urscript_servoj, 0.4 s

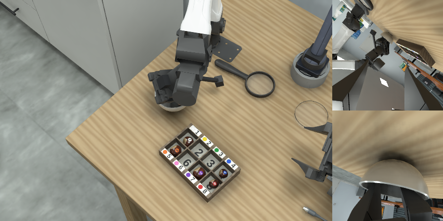R joints 23 -2 132 46 125 53, 296 -272 24, 28 -50 -82, 56 78 -28, 35. L joints 11 -13 141 16 20 -22, 274 103 117, 3 -96 -27, 86 16 -48, 75. Camera 819 168 1093, -38 -34 -86, -60 80 -4
servoj([0.4053, -0.0358, 2.2962, 0.8097, 2.1735, 0.9240]) # right
rq_move(136) # right
servoj([0.1836, -0.2295, 2.4568, 0.2747, 0.3491, -0.3787]) # left
rq_move(0) # left

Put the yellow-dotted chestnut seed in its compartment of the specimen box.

servoj([0.4037, -0.0389, 2.3050, 0.7957, 2.1732, 0.9196]) # right
rq_move(156) # right
